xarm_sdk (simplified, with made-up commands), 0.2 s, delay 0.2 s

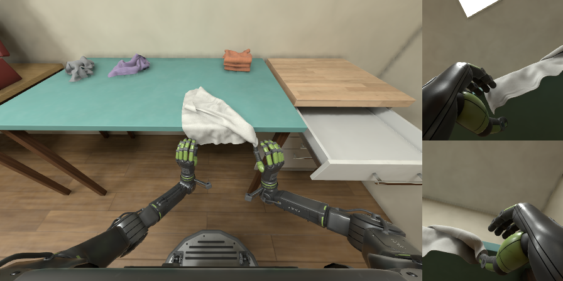R 440 -184 745, 82 34 47, -43 -18 88, 43, tips 15 18 124, 21 75 125, 4 76 126, -13 76 121, -27 78 110. L 488 70 709, 81 -21 55, 53 -13 -84, 55, tips 15 -12 124, 21 -82 125, 4 -82 125, -13 -83 122, -28 -84 109. Base. Head 0 48. Camera 99 -1 1158, 67 0 -74, 0 -100 0
right.set_servo_cartesian([440.2, -184.3, 744.8, 62.2, -0.2, 112.8])
right.set_gripper_position(379)
right.move_thumb(15.1, 17.9, 124.2)
right.move_index(20.5, 75.4, 125.5)
right.move_middle(3.9, 75.9, 125.6)
right.move_ring(-12.6, 76.1, 121.4)
right.move_little(-27.5, 78.2, 109.6)
left.set_servo_cartesian([487.7, 70.4, 709.1, -56.7, 0.3, -104.4])
left.set_gripper_position(483)
left.move_thumb(15.0, -12.3, 124.3)
left.move_index(21.1, -81.8, 125.5)
left.move_middle(4.2, -81.8, 125.2)
left.move_ring(-12.9, -82.5, 121.7)
left.move_little(-27.6, -84.3, 109.1)
base.move(0.0, 0.0, 0.0)
head.move(0.1, 47.9)

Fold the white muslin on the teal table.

right.set_servo_cartesian([446.5, -184.4, 749.4, 62.2, -0.2, 112.9])
right.move_thumb(14.8, 17.8, 124.4)
right.move_index(20.6, 74.7, 125.0)
right.move_ring(-12.7, 75.9, 121.4)
right.move_little(-27.4, 78.0, 109.6)
left.set_servo_cartesian([486.6, 71.2, 726.4, -56.6, 0.4, -104.3])
left.set_gripper_position(486)
left.move_thumb(15.1, -11.9, 124.3)
left.move_index(21.0, -82.0, 125.5)
left.move_middle(4.2, -81.9, 125.2)
left.move_ring(-12.8, -82.7, 121.7)
left.move_little(-27.6, -84.5, 109.0)
